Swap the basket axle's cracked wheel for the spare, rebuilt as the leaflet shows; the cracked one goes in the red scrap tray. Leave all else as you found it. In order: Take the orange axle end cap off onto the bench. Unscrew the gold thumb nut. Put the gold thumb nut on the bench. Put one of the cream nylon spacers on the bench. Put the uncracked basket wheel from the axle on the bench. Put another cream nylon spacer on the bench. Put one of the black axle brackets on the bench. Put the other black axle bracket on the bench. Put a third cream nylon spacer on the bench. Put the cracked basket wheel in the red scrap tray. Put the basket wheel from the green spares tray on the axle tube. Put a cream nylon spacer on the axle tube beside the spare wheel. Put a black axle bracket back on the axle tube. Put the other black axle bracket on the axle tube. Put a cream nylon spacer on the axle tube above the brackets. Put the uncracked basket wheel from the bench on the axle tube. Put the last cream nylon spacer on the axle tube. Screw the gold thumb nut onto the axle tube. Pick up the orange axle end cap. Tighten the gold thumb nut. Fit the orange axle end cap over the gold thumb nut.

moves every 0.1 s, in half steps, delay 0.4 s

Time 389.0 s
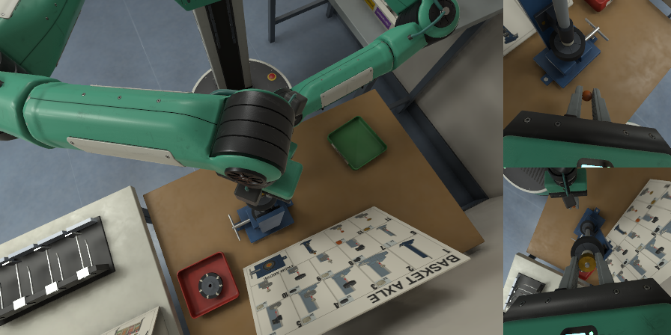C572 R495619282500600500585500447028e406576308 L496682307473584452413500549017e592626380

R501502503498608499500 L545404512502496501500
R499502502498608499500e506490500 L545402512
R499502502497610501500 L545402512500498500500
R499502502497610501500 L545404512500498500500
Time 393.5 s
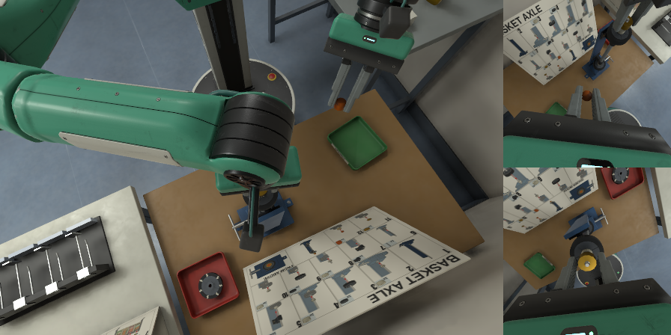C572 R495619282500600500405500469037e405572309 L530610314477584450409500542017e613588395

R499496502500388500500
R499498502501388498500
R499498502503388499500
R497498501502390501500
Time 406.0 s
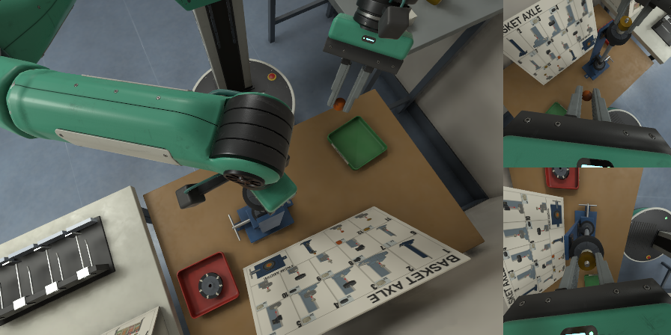C572 R495620282500600500447500585028e405569309 L530610315477584450409500542017e613588395

hold
hold
R501498504500498500510
R501498504500498500509
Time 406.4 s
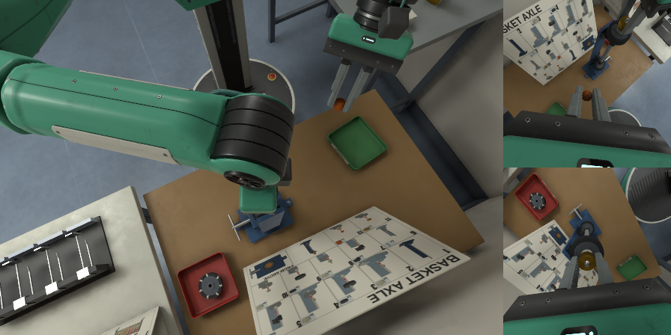C572 R495620282500600500503500600028e405566310 L530610314477584450409500542017e613588395

hold
hold
R498500499500490500500
R497500501500450500500
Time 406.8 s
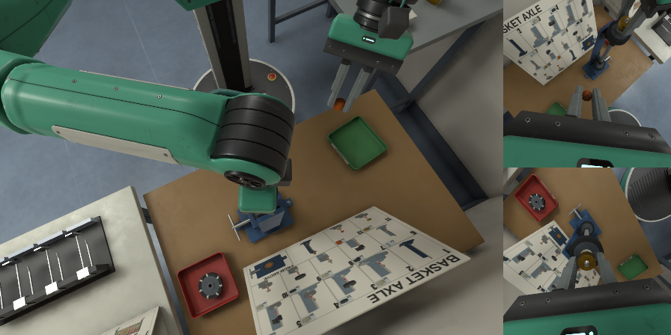C572 R495620282500600500503500600038e405566310 L530610315477584450409500542017e613588395

R497498501500410500500
R497498501500392500500
R497498501500388500500
R499498502500388500500
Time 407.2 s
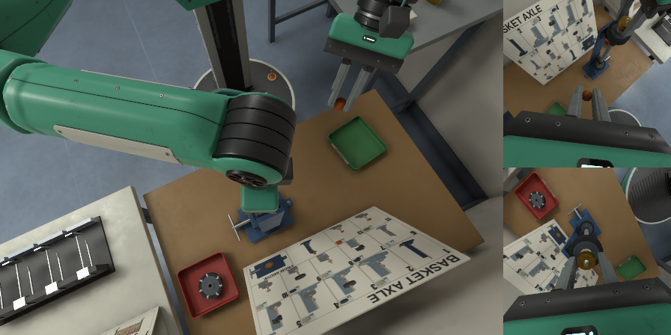C572 R495620282500600500487500599037e405567310 L530610315477584450409500542017e613588395

R499498504502388501500
R499498504502390501500
R499498502501390498500
R497498501501388498500
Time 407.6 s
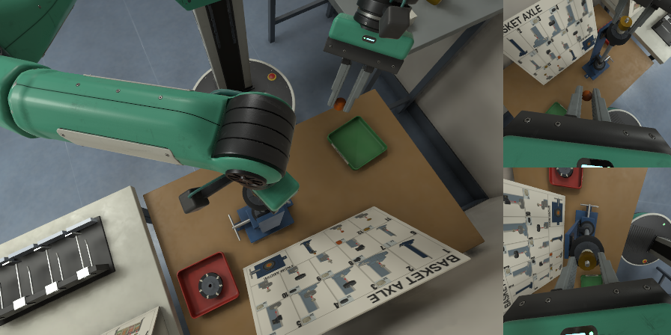C572 R495620282500600500419500559037e405569309 L530610315477584450409500542017e613588395

R497500501502388501500
R499498502502390501500
R499498502500390500500e504504499
R499498502500388500500
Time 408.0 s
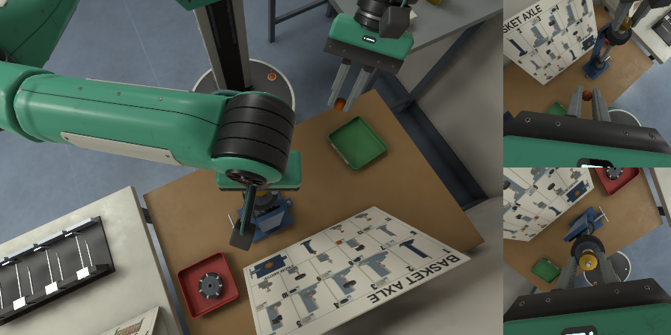C572 R495620282500600500402500481037e405572308 L530610315477584450409500542017e613588395

R497498503500388500500
R499498504502388501500
R497498501503388499500
R499498502503388499500
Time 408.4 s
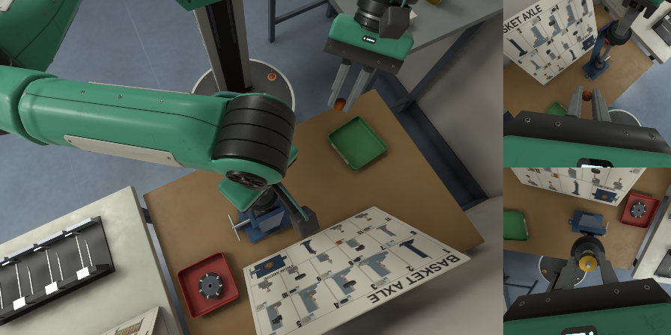C572 R495620282500600500447500415037e405573308 L530610315477584450409500542017e613588395

R497500501500390500500
R499498502500390500500
R499498502502388501500
R499498502502388501500
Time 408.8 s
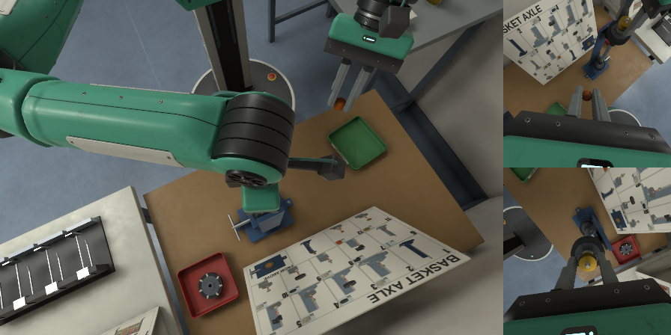C572 R495620282500600500526500404037e405576308 L530610315477584450409500542017e613588395

R499498502500388500500
R497498503500388500500e503504499
R497498503502390501500
R497500501502390501500
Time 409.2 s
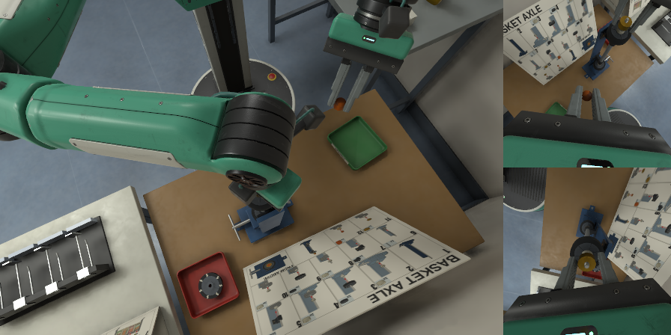C572 R495620282500600500583500445037e406577308 L530610315477584450409500542017e613588395

R499500502502388501500
R499498502502388501500
R499498502500400500500
R499498502500440500500
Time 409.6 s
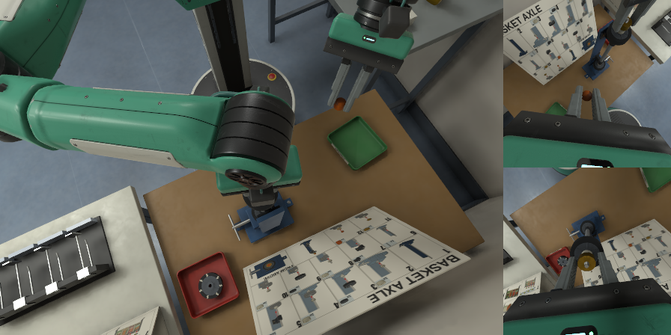C572 R495620282500600500594500533037e406578308 L530610315477584450409500542017e613588395

R499498504500478500500
hold
R497498501500500500481
hold
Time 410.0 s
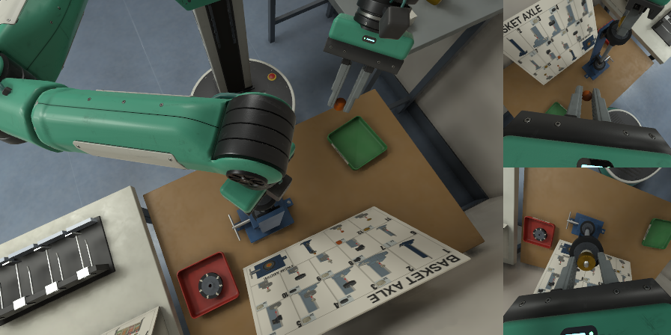C572 R495620282500600500553500585037e406579307 L530610315477584450409500542017e613588395

hold
hold
R501498504500512500500
R501498504500550500500
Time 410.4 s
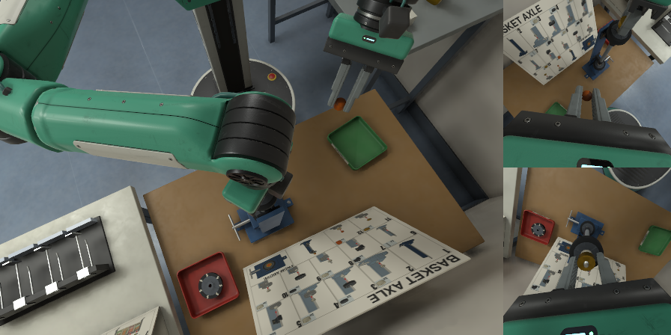C572 R495620282500600500552500586028e406579307 L530610315477584450409500542017e613588395

R501498504498590499500e499494502
R501498504498608499500
R501498504498612499500
R501498504498612499500
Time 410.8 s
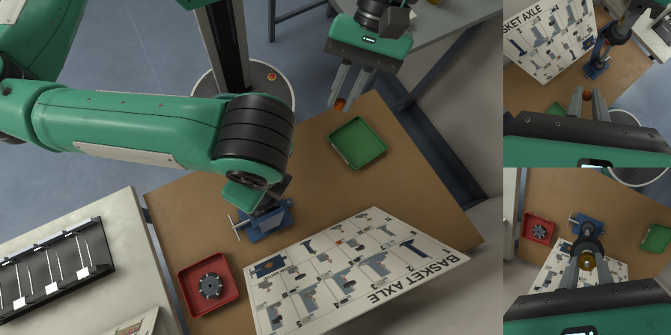C572 R495620282500600500564500577028e406579307 L530610314477584450409500542017e613588395

R501498504498612499500
R501498504498612499500
R501498504497612501500e504490501
R501498504497614501500
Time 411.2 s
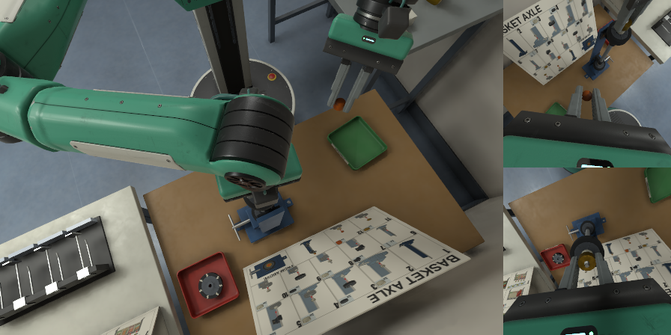C572 R495620282500600500600500507028e405578308 L529610314477584450409500542017e613588395

R501498504498614499500
R501498504498612499500
R502498505498612499500
R503498503498612499500
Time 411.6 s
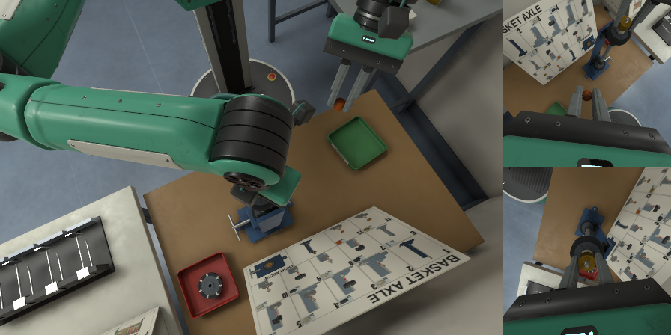C572 R494620282500600500573500431028e405576308 L529610315477584450409500542017e613588395

R503498503498614499500
R503498503497614501500e506488502
R501498503497612501500
R501498503497612501500
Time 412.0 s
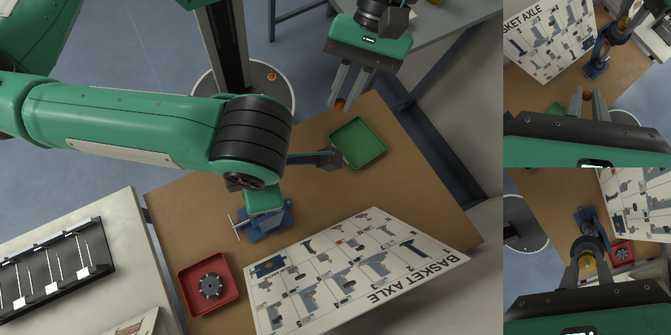C572 R494620282500600501500501400028e405576308 L529610315477584450409500542017e613588395

R501498503497612501500
R501498503496614501500
R501498503497614501500
R501498503497612501500e506486502
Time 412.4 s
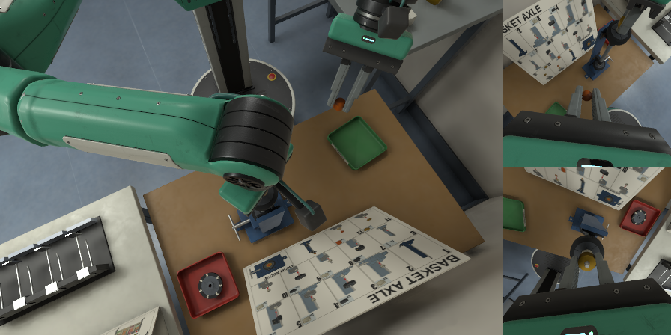C572 R494620282500600501434501425028e405574308 L530610315477584450409500542017e613588395

R501498503497612501500
R501498503497612501500
R501498503497612501500
R501498503499612502500
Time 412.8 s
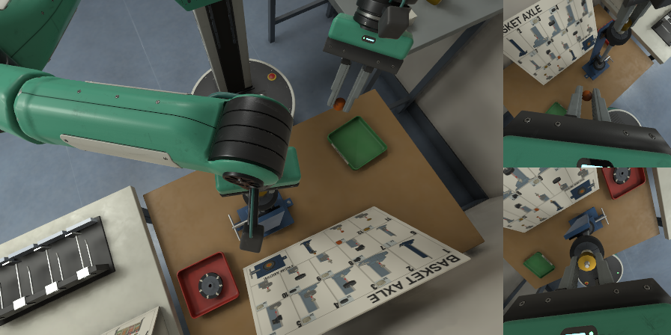C572 R495620282501600501400501508028e405572309 L530610315477584450409500542017e613588395

R501498503499612502500
R501498503497612501500
R501498503498602499500e508484503
R501498504500562500500
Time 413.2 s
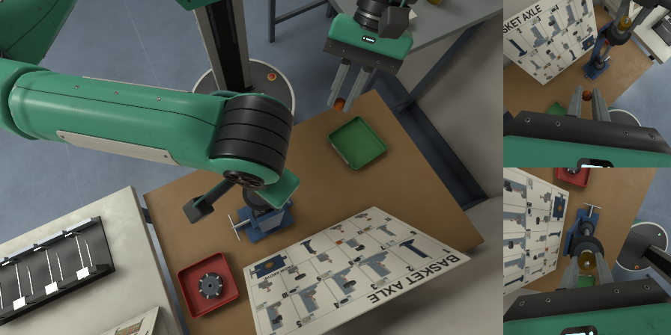C572 R495620282500600500431500572028e405570309 L530610315477584450409500542017e613588395

hold
hold
R501498504500500500510
R501498504500500500509
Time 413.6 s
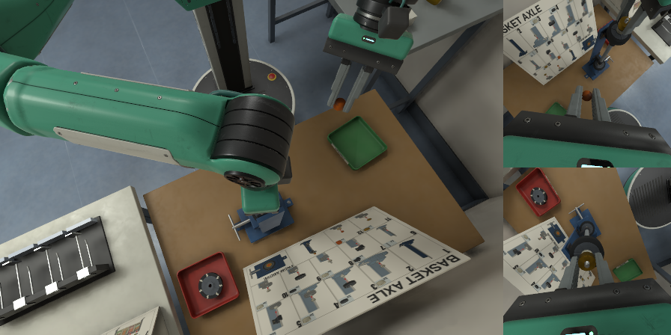C572 R495620282500600500501500600028e405566310 L530610315477584450409500542017e613588395

hold
hold
hold
R498498499500472500500
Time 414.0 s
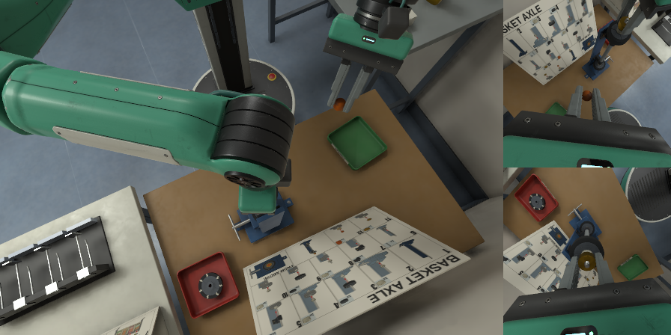C572 R495620282500600500503500600037e405566310 L530610315477584450409500542017e613588395

R497498501500428500500
R497498501500400500500
R497498503500392500500
R499498502500390500500
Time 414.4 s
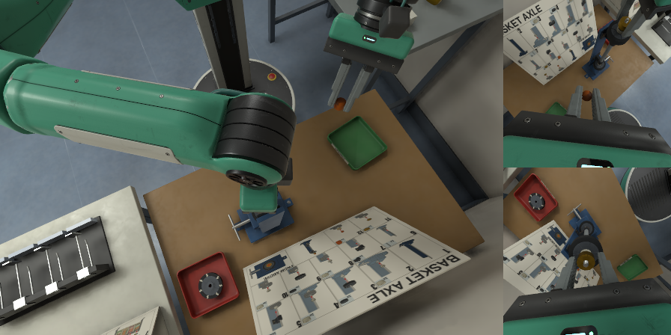C572 R495620282500600500495500600037e405567310 L530610315477584450409500542017e613588395

R499498502502390501500
R499498502502390501500
R499500502500392500500
R499498502501392498500
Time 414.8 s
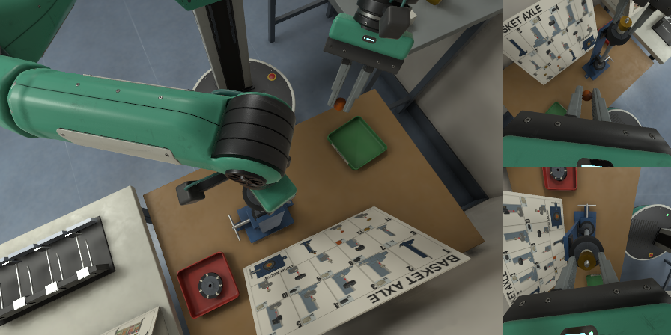C572 R495620282500600500427500568037e405569309 L530610315477584450409500542017e613588395

R497498503503392499500
R497498503502392501500
R499498502500390500500
R499498502500390500500
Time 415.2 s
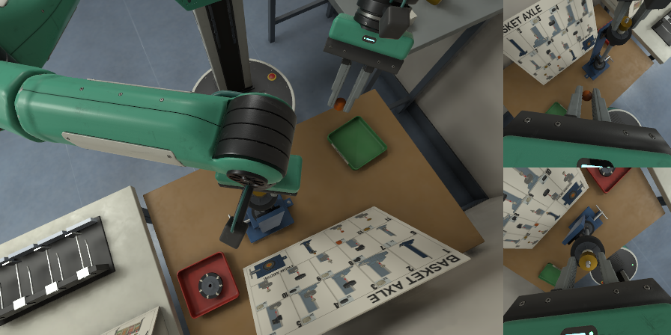C572 R495620282500600500400500495037e405572309 L530610315477584450409500542017e613588395

R499500502500390500500e504504499
R499498502502392501500
R499498502502392501500
R497498501503390499500
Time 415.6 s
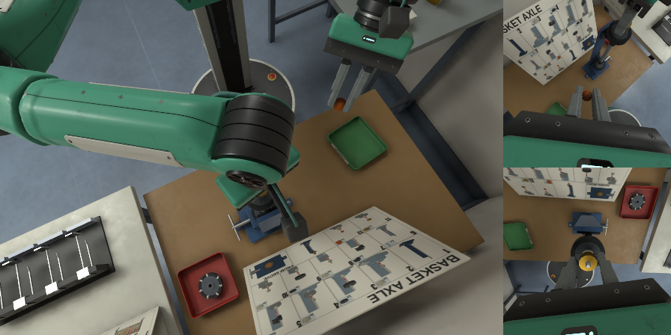C572 R495620282500600500435500424037e405574308 L530610315477584450409500542017e613588395

R497498503503390499500
R497498503500392500500
R499498502500392500500
R499498502500392500500
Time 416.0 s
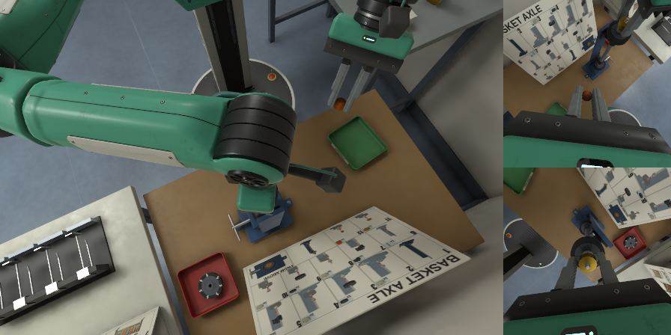C572 R495620282500600500509500400037e405575308 L530610315477584450409500542017e613588395

R499500502502390501500
R497500501502390501500
R499498502502392501500
R499498502502392501500
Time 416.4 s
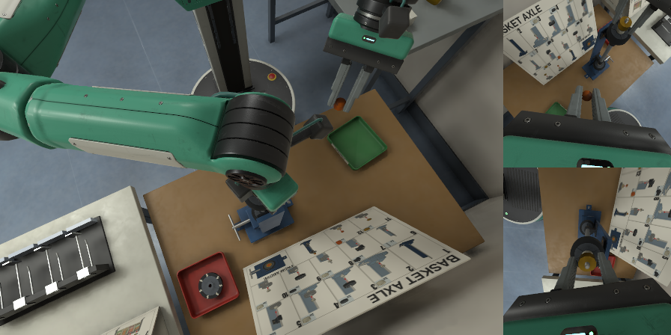C572 R495620282500600500578500438037e405577308 L530610315477584450409500542017e613588395

R499498504500392500500
R497498501501418498500
R497498501500462500500
hold
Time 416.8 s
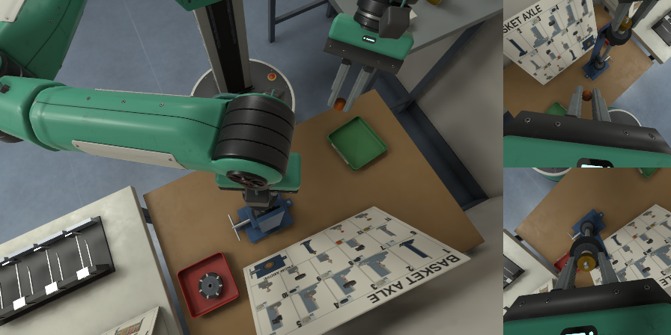C572 R495620282500600500599500513037e406579308 L530610315477584450409500542017e613588395

R499498502500500500481
hold
hold
hold
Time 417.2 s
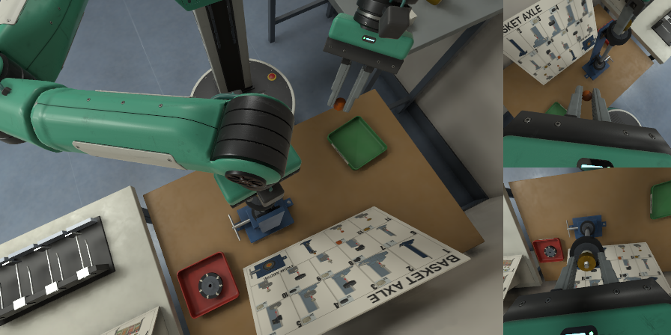C572 R495620282500600500588500548037e406579307 L530610315477584450409500542017e613588395

hold
R501498504500526500500e502496501
R501498504500566500500
R501498504498594499500
R501498504498602499500
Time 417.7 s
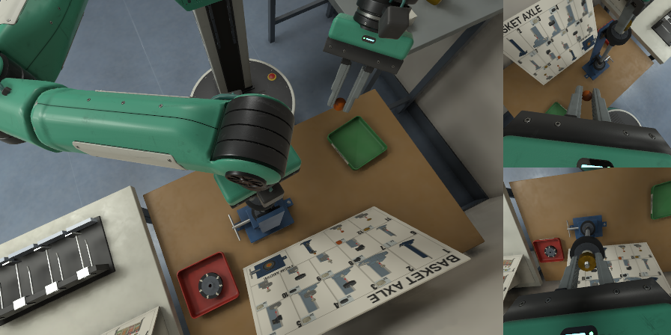C572 R495620282500600500588500548028e406579307 L530610315477584450409500542017e613588395

R501498504498602499500
R501498504498604499500e506492500
R501498504498604499500
R501498504498604499500
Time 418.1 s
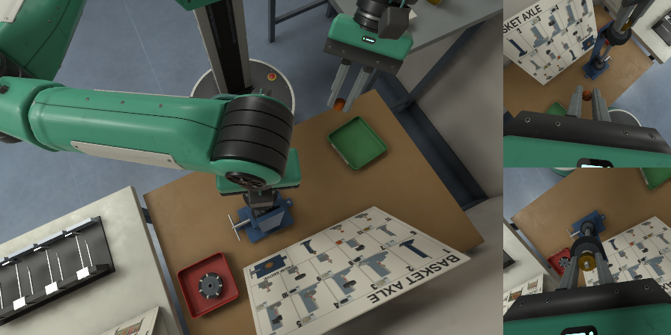C572 R495620282500600500600500491028e405578308 L530610314477584450409500542017e613588395

R501498503498602499500 L499498502
R501498503498602499500
R501498503498602499500
R501498503497604501500
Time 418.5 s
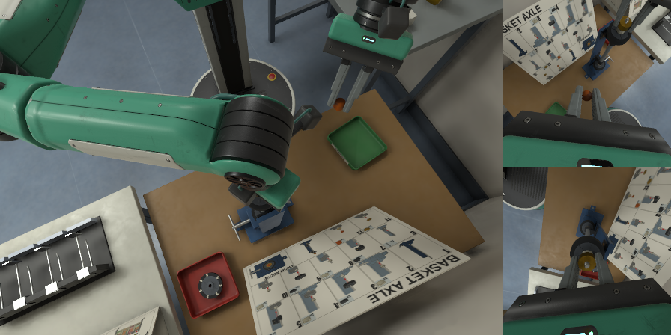C572 R495620282500600500566500425028e405577308 L530610314477584450409500542017e613588395

R501498503497604501500e504490501
R501498503497604501500
R501498503497602501500
R501498503496602501500
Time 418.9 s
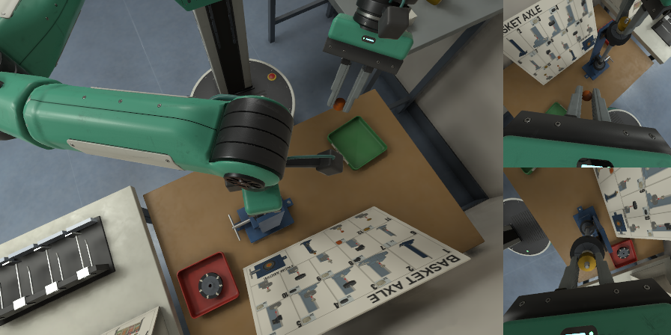C572 R495620282500600501507501400028e405576308 L529610314477584450409500542017e613588395

R501498503496600501500
R501498503497592501500
R501498503497572501500e506488502
R501498503497550501500
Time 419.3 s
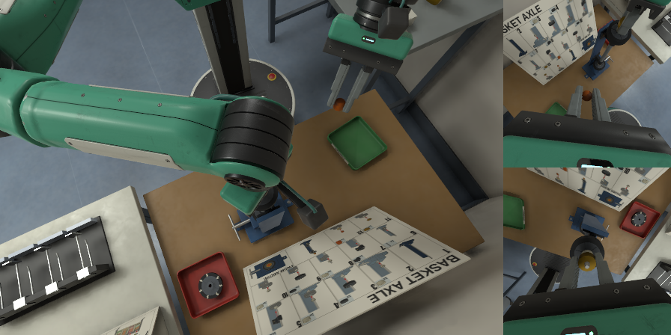C572 R495620282500600501430501429028e405574308 L529610314477584450409500542017e613588395

R501498503497536501500
R501498503500530500500
R501498503500522500500
hold
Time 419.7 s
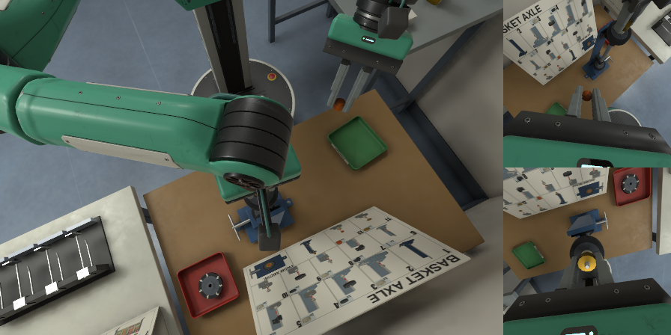C572 R495620282500600500403500474028e405572308 L529610315477584450409500542017e613588395

hold
R501498503500504500522
hold
hold
